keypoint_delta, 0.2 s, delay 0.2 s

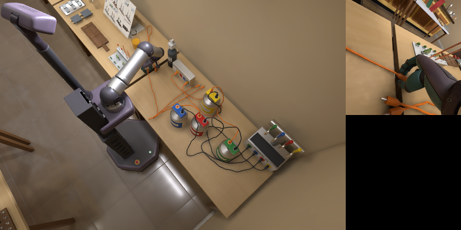R -232 1537 1011, -1 100 2, -99 -1 -16, 22, tips 15 29 125, 24 65 125, 6 66 125, -10 40 66, -21 39 59. Base. Camera 2332, -1 93 37, 100 1 0

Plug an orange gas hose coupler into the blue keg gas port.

R500502500492500498510500501t500506500i500496500m500496500r500500500l500501500 B500500500
